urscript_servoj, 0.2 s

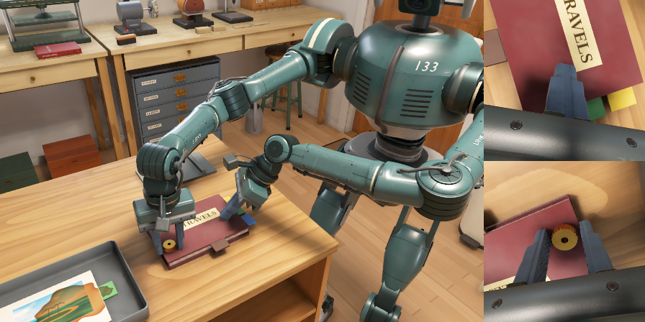R joints 76 16 -65 41 -115 93 137, 631 -205 41, 0 0 -100, 90 -43 0, 34. L joints 75 -2 -91 82 -130 62 48, 481 -183 41, 42 -40 -82, -69 -72 0, 0. Torso joints 384. Base. Camera 956 269 617, -63 -54 -55, -66 75 1
servoj([1.3231, 0.2806, -1.1390, 0.7178, -2.0012, 1.6245, 2.3949]) # right
rq_move(177) # right
servoj([1.3098, -0.0433, -1.5874, 1.4283, -2.2680, 1.0856, 0.8333]) # left
rq_move(255) # left
set_torso([0.384])
set_base([0.000, 0.000, 0.0000])

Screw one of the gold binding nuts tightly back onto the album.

servoj([1.3334, 0.2915, -1.1816, 0.7260, -1.9623, 1.6081, 1.8711]) # right
rq_move(165) # right
servoj([1.3062, -0.0462, -1.5903, 1.4186, -2.2628, 1.0865, 0.8299]) # left
set_base([0.000, 0.000, -0.0002])
